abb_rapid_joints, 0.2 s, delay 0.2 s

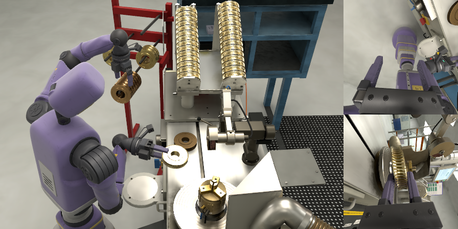R joints 7 -2 -37 125 -97 -99 -37, 307 -184 112, 43 -90 -2, 1 -1 100, 24. L joints 121 30 -79 81 109 -116 56, 378 112 263, 0 0 -100, 0 -100 0, 68. Torso joints 324. Camera -289 -805 1027, 54 53 -65, 70 -72 -1
T_ROB_R: MoveAbsJ [6.8,-1.7,-37.2,124.7,-97.0,-99.4,-36.5], vmax, fine, tool0;
T_ROB_R: g_MoveTo 24.1;
T_ROB_L: MoveAbsJ [120.6,30.4,-79.2,80.5,108.7,-115.6,56.5], vmax, fine, tool0;
T_ROB_L: g_MoveTo 68.0;
Set_torso [323.7];

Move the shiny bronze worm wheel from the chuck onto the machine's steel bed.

T_ROB_R: MoveAbsJ [2.2,1.4,-44.0,120.7,-92.9,-91.7,-26.8], vmax, fine, tool0;
T_ROB_R: g_MoveTo 0.0;
T_ROB_L: MoveAbsJ [120.6,30.4,-79.2,80.4,108.7,-115.6,56.4], vmax, fine, tool0;
